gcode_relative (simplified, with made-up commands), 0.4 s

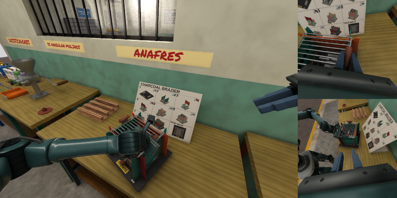R 366 -318 458, 33 69 -64, 90 -43 0, 25. L 483 -43 202, 61 -39 -69, -70 -67 -24, 19. Base. Camera 119 -5 635, 86 -4 -52, -5 -100 0

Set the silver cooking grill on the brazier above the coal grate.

T2 G91 G1 X0.0 Y0.0 Z-1.0 A-0.4 B0.4 C0.0 S37.7
